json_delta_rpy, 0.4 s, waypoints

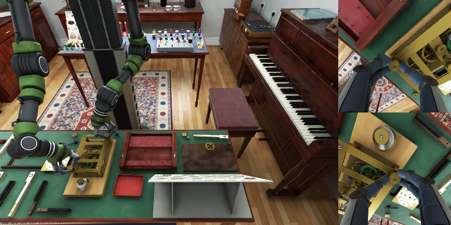R 581 -55 906, 1 0 -100, 58 -81 1, 16, tips 0 -19 144, 12 14 146, -12 15 146. L 392 69 907, -2 1 -100, 68 -74 -2, 15, tips 0 18 145, 12 -15 146, -12 -15 146. Base. Camera 980 401 1655, -71 0 -71, 1 100 -1

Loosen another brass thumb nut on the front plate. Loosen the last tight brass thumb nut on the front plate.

{"right": {"position": {"x": -0.6, "y": 0.6, "z": 0.8}, "rotation": {"roll": 0.2, "pitch": 0.5, "yaw": 2.3}, "grip": 0.01, "thumb": {"thumb_x": 0.0, "thumb_y": -0.7, "thumb_z": 0.0}, "index": {"index_x": 0.0, "index_y": -0.7, "index_z": 0.2}, "middle": {"middle_x": 0.0, "middle_y": -0.6, "middle_z": 0.1}}, "left": {"position": {"x": 0.1, "y": 0.4, "z": -0.4}, "rotation": {"roll": -0.3, "pitch": -0.8, "yaw": 2.0}, "grip": 0.01, "thumb": {"thumb_x": 0.0, "thumb_y": 0.4, "thumb_z": -0.1}, "index": {"index_x": 0.0, "index_y": 0.6, "index_z": 0.0}, "middle": {"middle_x": 0.0, "middle_y": 0.6, "middle_z": 0.2}}, "base": {"forward": -0.1, "left": 0.1, "turn_left": 0.0}}
